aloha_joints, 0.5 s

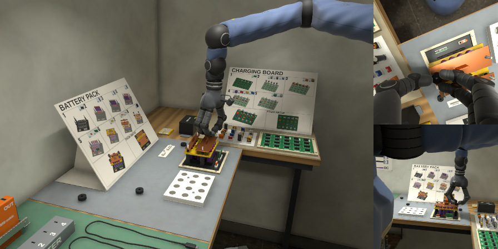R joints 106 61 -115 113 -77 3 76, 673 -419 887, 1 2 -100, 44 90 2, 12, tips 0 -18 158, 15 16 160, -15 17 161. Torso joints 663. Base. Camera 459 615 1320, 27 -90 -35, -96 -30 1
[1.857, 1.065, -2.001, 1.968, -1.337, 0.057, 1.332, 0.08, 0.000, -0.018, 0.158, 0.015, 0.016, 0.160, -0.015, 0.017, 0.161, 0.663, 0.000, 0.000, 0.000]

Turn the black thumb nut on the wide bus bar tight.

[1.832, 1.073, -1.959, 1.968, -1.359, 0.057, 2.268, 0.00, 0.000, -0.013, 0.156, 0.015, 0.011, 0.158, -0.015, 0.010, 0.156, 0.659, 0.000, 0.000, 0.000]
